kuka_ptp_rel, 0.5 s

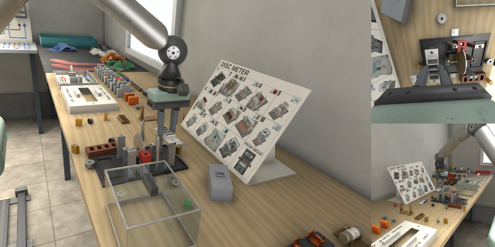R joints 18 33 -5 92 4 55 65, 555 -207 100, 0 0 -100, -100 0 0, 28. Torso joints 470. Base. Camera 229 -834 414, 49 79 -38, 87 -49 10

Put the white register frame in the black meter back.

PTP_REL {A1 0.05, A2 0.92, A3 0.02, A4 0.65, A5 0.16, A6 -1.57, A7 -0.16}
GRIP(18.3)
